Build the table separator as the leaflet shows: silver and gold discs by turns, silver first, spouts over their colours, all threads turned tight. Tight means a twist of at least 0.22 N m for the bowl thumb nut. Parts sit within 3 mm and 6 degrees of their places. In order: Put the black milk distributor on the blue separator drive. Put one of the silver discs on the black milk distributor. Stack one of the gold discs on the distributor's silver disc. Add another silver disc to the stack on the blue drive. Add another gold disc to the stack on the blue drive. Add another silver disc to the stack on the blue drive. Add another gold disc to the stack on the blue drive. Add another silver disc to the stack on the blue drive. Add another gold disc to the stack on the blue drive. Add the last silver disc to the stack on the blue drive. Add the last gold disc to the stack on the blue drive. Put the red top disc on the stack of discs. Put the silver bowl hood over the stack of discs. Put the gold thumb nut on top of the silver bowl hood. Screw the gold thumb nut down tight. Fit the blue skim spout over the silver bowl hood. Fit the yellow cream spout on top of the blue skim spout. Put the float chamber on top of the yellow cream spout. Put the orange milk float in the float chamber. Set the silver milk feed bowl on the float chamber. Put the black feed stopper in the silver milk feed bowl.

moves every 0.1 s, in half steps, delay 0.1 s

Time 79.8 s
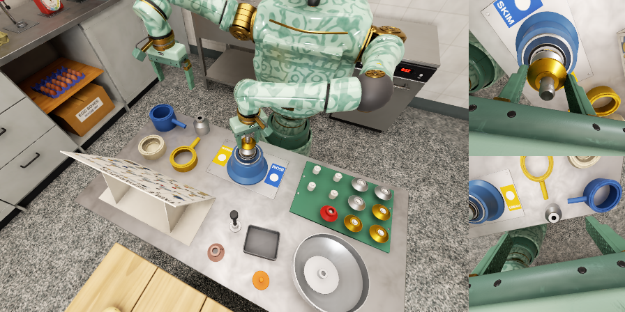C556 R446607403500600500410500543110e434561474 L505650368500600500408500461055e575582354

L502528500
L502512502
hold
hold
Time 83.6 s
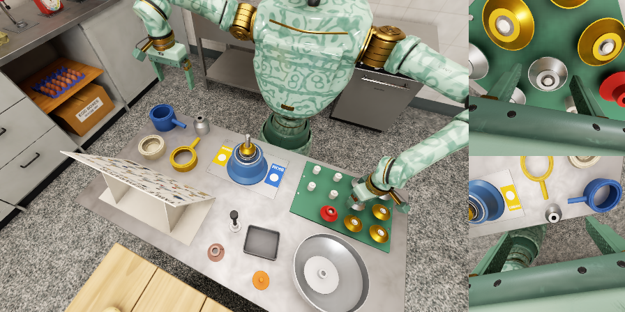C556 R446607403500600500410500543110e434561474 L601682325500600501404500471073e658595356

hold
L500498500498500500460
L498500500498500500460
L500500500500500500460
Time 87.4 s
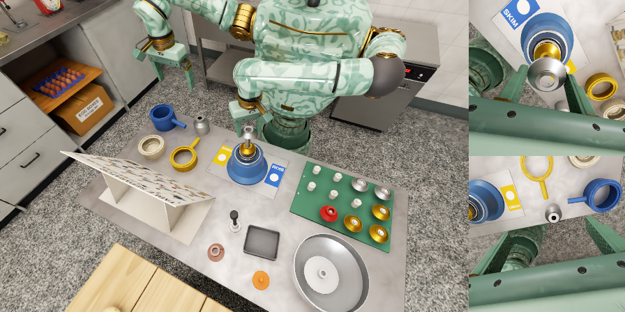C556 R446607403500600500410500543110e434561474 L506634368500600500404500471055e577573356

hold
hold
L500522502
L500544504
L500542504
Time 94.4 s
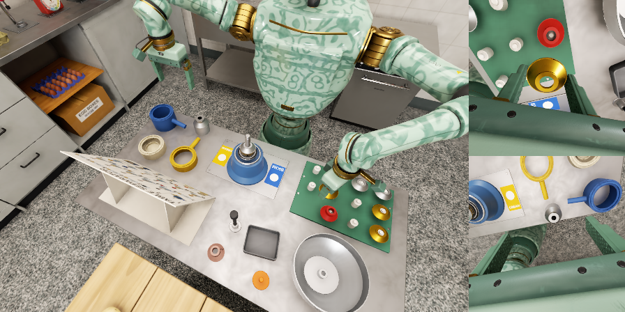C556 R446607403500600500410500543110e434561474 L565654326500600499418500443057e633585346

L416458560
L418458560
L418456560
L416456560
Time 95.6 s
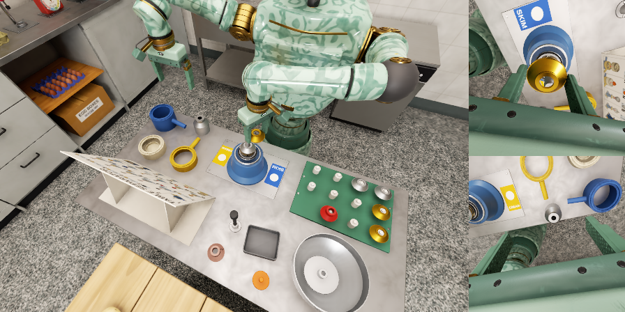C556 R446607403500600500410500543110e434561474 L510633365501600500418500443057e581574353

L489502509
hold
L502500498
hold
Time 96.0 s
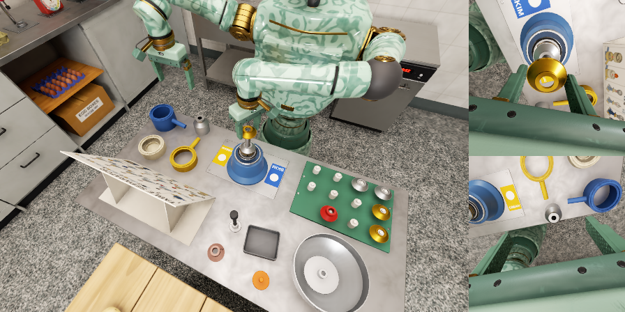C556 R446607403500600500410500543110e434561474 L505634368500600500418500443057e576574355

hold
hold
L502500498
hold
hold
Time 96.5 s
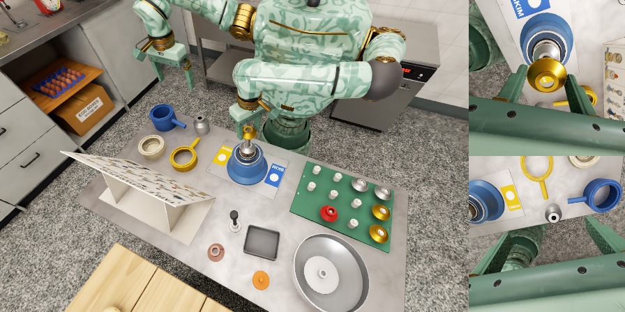C556 R446607403500600500410500543110e434561474 L505634368500600500418500443057e577575355

L502498502
hold
L500510502
L500532502
L500542502
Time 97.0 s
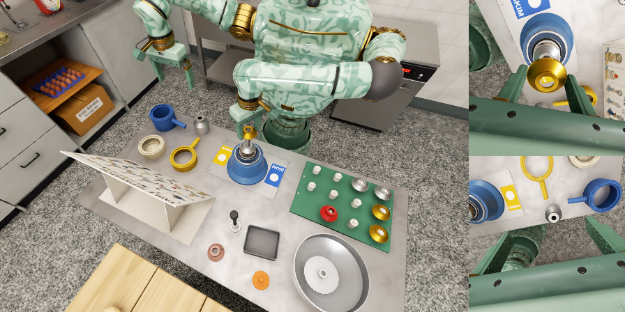C556 R446607403500600500410500543110e434561474 L505635368500600500418500443057e577575355

L500532502
L502530502
L502540500
L500550500
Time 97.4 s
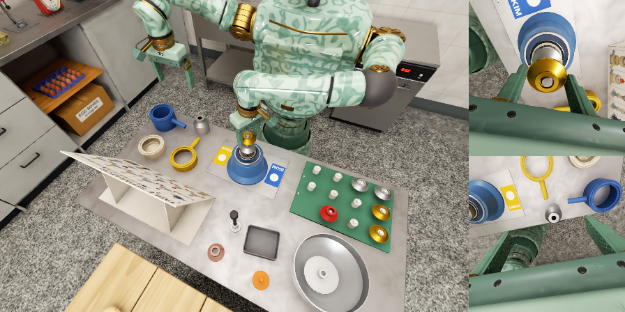C556 R446607403500600500410500543110e434561474 L505643368500600499418500443057e576580354

L500550502
L502536502
hold
hold
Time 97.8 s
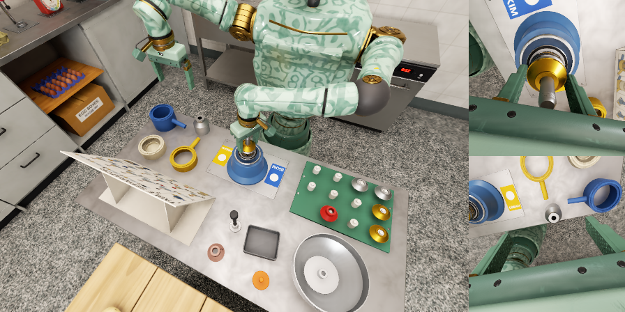C556 R446607403500600500410500543110e434561474 L505653368500600499418500443057e575586354

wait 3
L500498502
hold
hold
L502498502502500500516
hold
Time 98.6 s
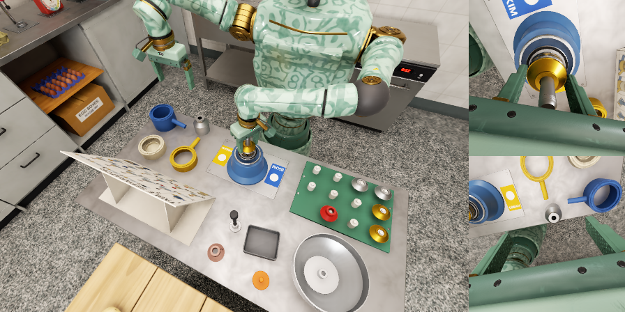C556 R446607403500600500410500543110e434561474 L505653368500600500418500443057e575586354

L500498502500500500500
L500500500
L500494500
L502464500
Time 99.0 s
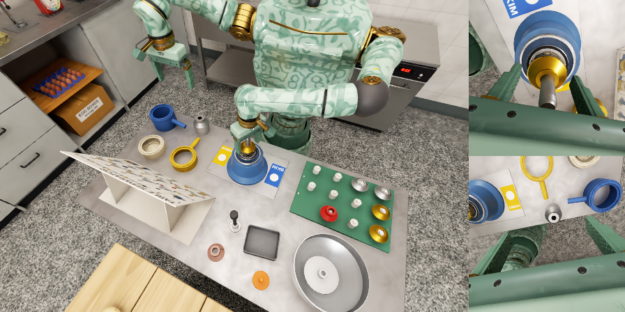C556 R446607403500600500410500543110e434561474 L505653368500600500418500443073e575586354

L502430500
L504406500
L512402498
L548430490
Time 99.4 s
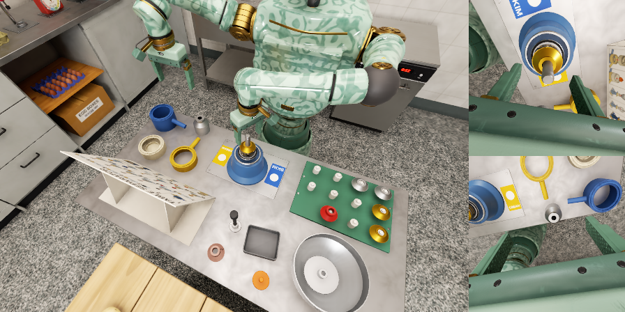C556 R446607403500600500410500543110e434561474 L506637368500600500418500443073e577578354

L583466480
L604498475
L608516473
L606530475
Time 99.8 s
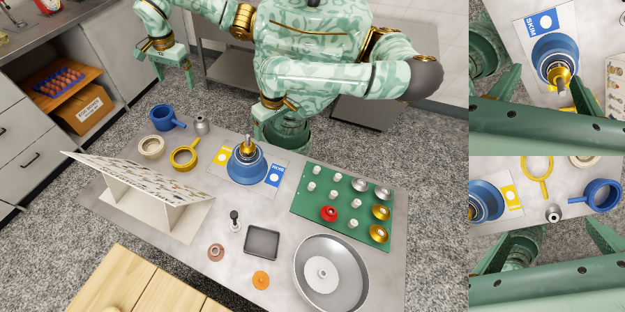C556 R446607403500600500410500543110e434561474 L524631364499600500418499443073e592571349

L602538476
L602544476
L602548476
L600548476
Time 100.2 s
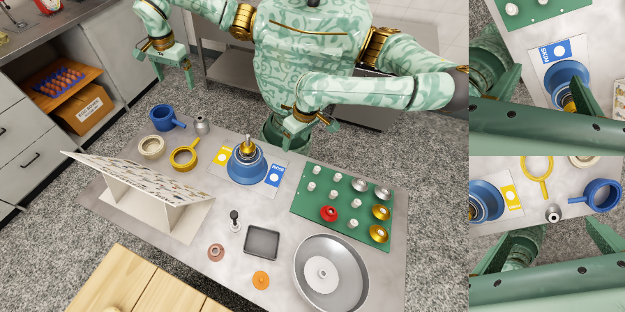C556 R446607403500600500410500543110e434561474 L546639358499600500418499443073e614575345

L600548476
L599546478
L601546478
L600546476
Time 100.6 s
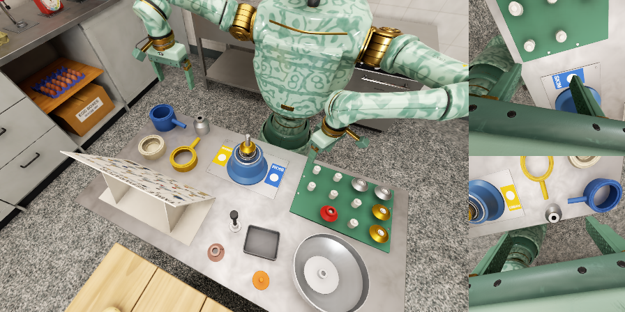C556 R446607403500600500410500543110e434561474 L564649354499600500418500443073e636581347

L598546476
L598546476
L600546476
L598544478
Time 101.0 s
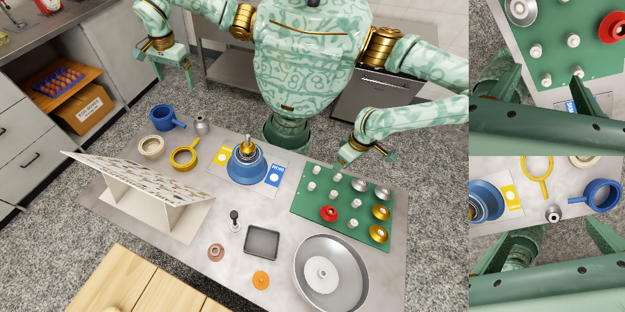C556 R446607403500600500410500543110e434561474 L589660348499600501418500443073e657587356

L596548478
L579560480
L558572485
L531570492
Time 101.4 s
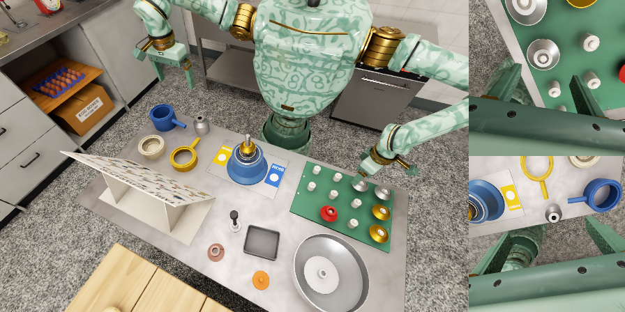C556 R446607403500600500410500543110e434561474 L607672343499600501418500443073e671593367

L510558497
L500532500498500500500
hold
hold
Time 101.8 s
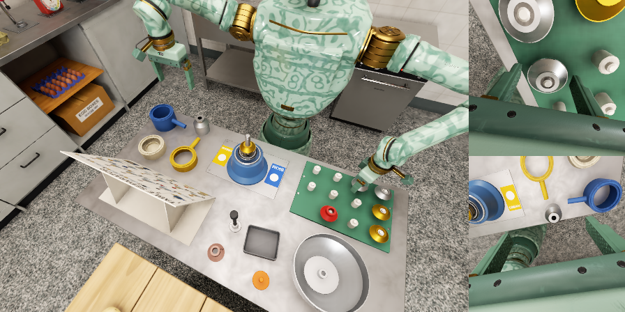C556 R446607403500600500410500543110e434561474 L610683343500600500418500443073e671596367

hold
L500500500500500500460
L500500500500500500460
L502498502500500500460
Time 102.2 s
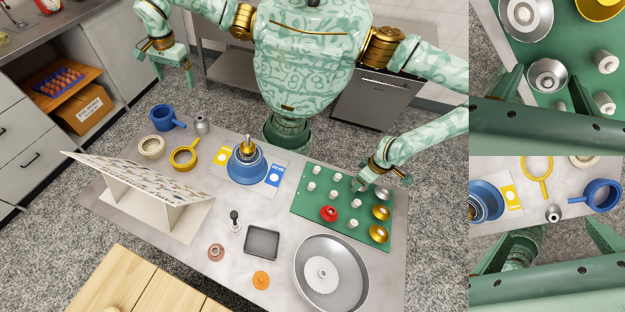C556 R446607403500600500410500543110e434561474 L610683343500600500418500443068e671596367

L502498502500500500490
L500494500500500500490
L498464500500500500490
L492434503
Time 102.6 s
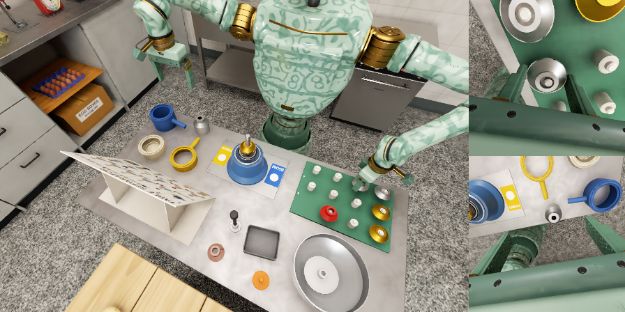C556 R446607403500600500410500543110e434561474 L610681343500600500418500443057e671596367

L465426510
L433434518e466474464
L413444521e444472447
L404452524e427472440
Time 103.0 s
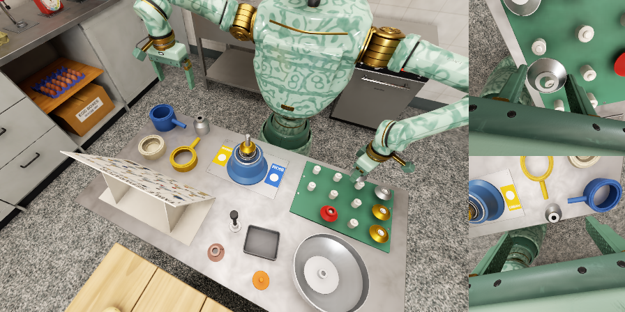C556 R446607403500600500410500543110e434561474 L600666345500600500418500443057e669592365

L402454526
L404454524
L402454524
L402456526
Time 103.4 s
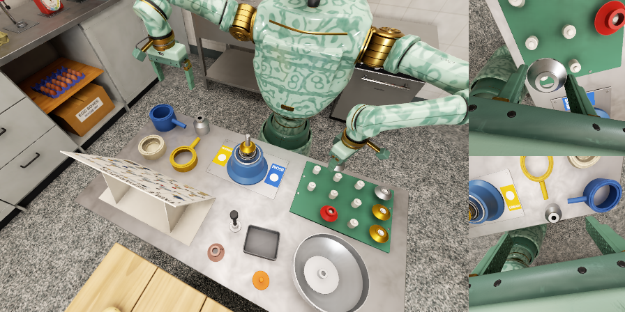C556 R446607403500600500410500543110e434561474 L581657350501600500418500443057e652586353

L402456526
L402454526
L402454524
L402456524
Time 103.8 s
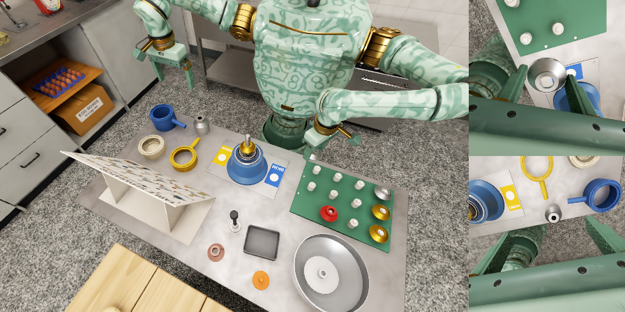C556 R446607403500600500410500543110e434561474 L557647356501600500418501443057e630581345

L402454524
L402454524
L400460524
L398466525
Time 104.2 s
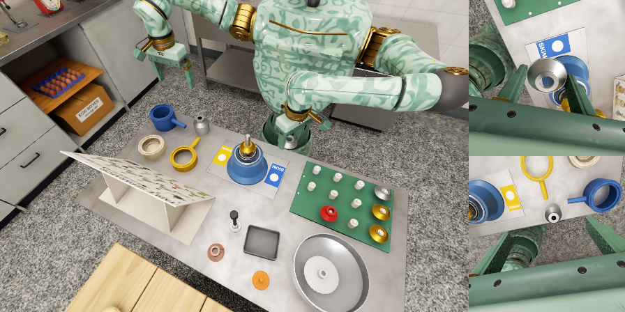C556 R446607403500600500410500543110e434561474 L535637361501600500418501443057e608576345

L396476525
L396488525
L408498523
L427504517
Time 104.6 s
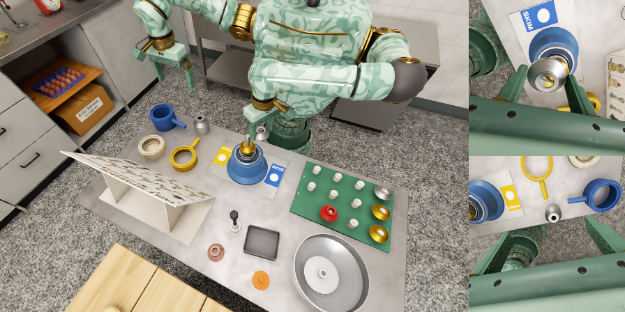C556 R446607403500600500410500543110e434561474 L513633367501600500418501443057e586573351

L459504509
hold
hold
hold
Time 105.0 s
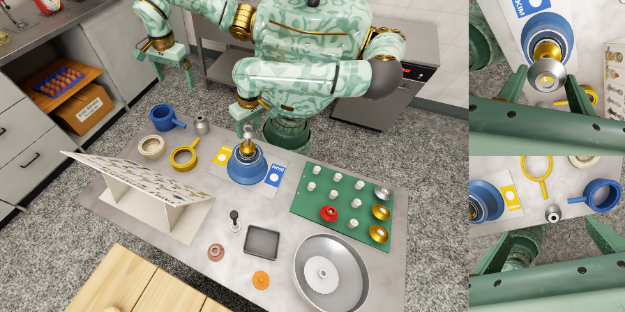C556 R446607403500600500410500543110e434561474 L505633369500600500418500443057e576574355

hold
hold
L500500498
hold
